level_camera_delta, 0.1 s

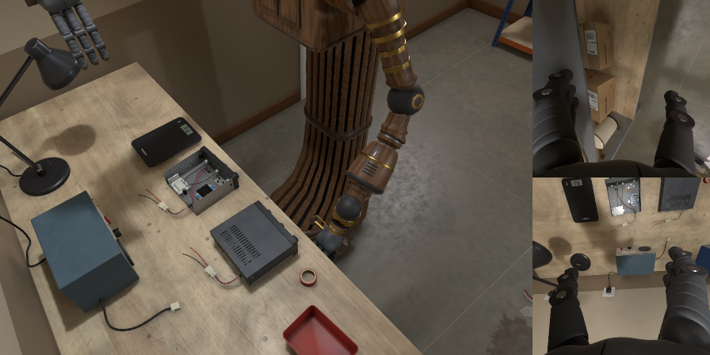R -427 419 754, 0 100 0, 60 0 -80, 126, tips 0 -75 145, 23 74 147, 0 74 147, -23 74 147. L 76 1150 602, -39 87 -29, 70 49 52, 126, tips 0 76 145, 23 -75 146, 0 -75 146, -23 -74 146. Camera 1147, -6 76 65, 100 8 0

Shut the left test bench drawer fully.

R500500500 L496500497499500501500t500500501i500500500m500501500r500500500
